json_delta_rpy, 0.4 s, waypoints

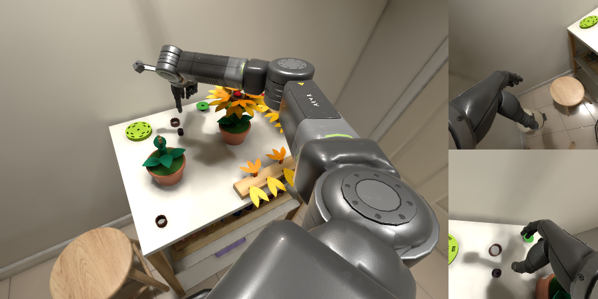R 610 -432 905, 0 0 -100, 61 -79 0, 68, tips 15 5 125, 24 88 126, 6 88 126, -10 40 66, -21 39 59. L 416 259 1096, 0 -1 -100, -99 17 0, 96, tips 15 12 123, 21 -106 124, 4 -106 125, -13 -107 122, -28 -104 102. Base. Head -47 46. Camera 73 -59 1365, 44 -50 -74, -73 -69 4

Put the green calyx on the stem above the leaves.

{"right": {"position": {"x": 15.9, "y": -114.4, "z": -52.4}, "rotation": {"roll": -0.3, "pitch": 0.1, "yaw": -25.6}, "grip": 0.70, "thumb": {"thumb_x": 0.1, "thumb_y": 0.1, "thumb_z": 0.0}, "index": {"index_x": 0.0, "index_y": -0.2, "index_z": 0.0}, "middle": {"middle_x": -0.1, "middle_y": -0.3, "middle_z": 0.0}, "ring": {"ring_x": 0.0, "ring_y": 0.1, "ring_z": 0.0}, "little": {"little_x": 0.2, "little_y": -0.1, "little_z": -0.3}}, "left": {"position": {"x": -0.1, "y": 0.1, "z": -0.4}}, "head": {"pan": 0.1, "tilt": 0.0}}
